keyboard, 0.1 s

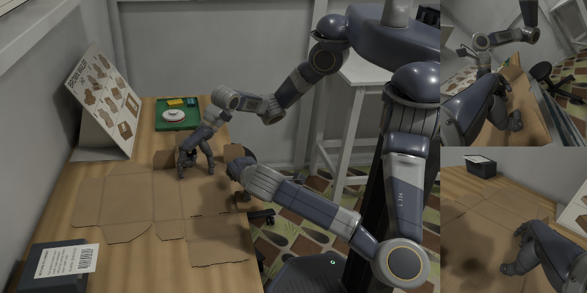R -71 662 913, 9 94 -34, -97 0 -25, 50, tips 17 2 124, 16 89 125, 6 44 73, -10 40 65, -22 39 58. L 66 648 839, -14 91 38, 15 40 -90, 29, tips 16 -16 108, 16 -77 109, 6 -44 74, -10 -40 66, -22 -39 59. Base. Camera 678, 0 53 85, 100 0 0

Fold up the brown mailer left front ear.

R> f1 x2 L> d2 r3 s4 k2 x3 thumb 0 -2 -1 index 0 2 0
